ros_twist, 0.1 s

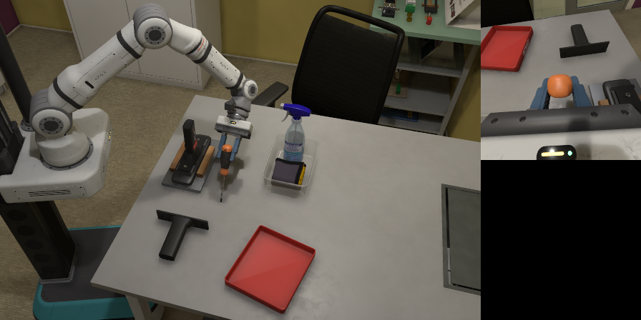R 565 -50 152, -32 -74 -59, -92 40 0, 32. Base. Camera 551 -1079 1199, 4 69 -72, 100 -7 -1

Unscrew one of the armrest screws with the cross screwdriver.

twist: {linear: {x: 0.000, y: 0.000, z: -0.004}, angular: {x: 0.85, y: -0.38, z: -0.01}}
gripper: {position: 0.026}
cmd_vel: {linear: {x: 0.000, y: 0.000}, angular: {z: 0.00}}
